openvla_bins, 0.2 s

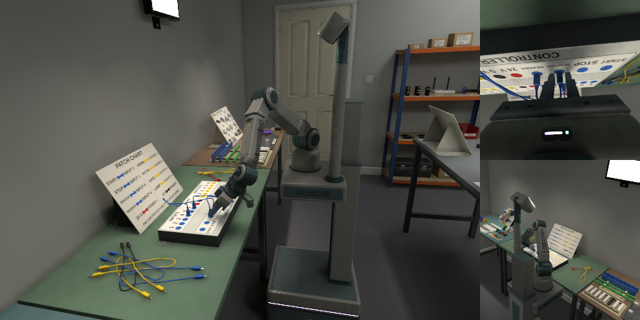R -111 209 1159, -60 69 40, -23 32 -92, 21. Base. Camera 639, -5 -95 -32

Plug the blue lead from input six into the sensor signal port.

128 128 128 128 128 128 60 128 128 128
